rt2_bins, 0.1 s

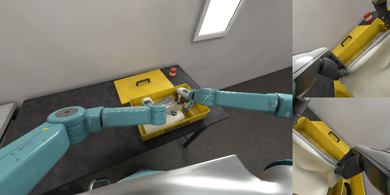R 467 -283 119, 15 2 -99, 98 16 15, 3, tips 17 32 124, 21 50 125, 9 50 125. L 435 -87 120, 14 3 -99, -98 -16 -15, 0, tips 17 -34 125, 22 -49 125, 4 -46 125. Base. Head -11 50. Camera 114 -15 635, 62 -13 -77, -20 -98 0

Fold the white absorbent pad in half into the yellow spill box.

0 139 130 119 130 124 128 255 128 128 128 128 128 128 128 128 128 138 129 118 129 124 129 255 128 128 128 128 128 128 128 128 128 128 128 128 128 128
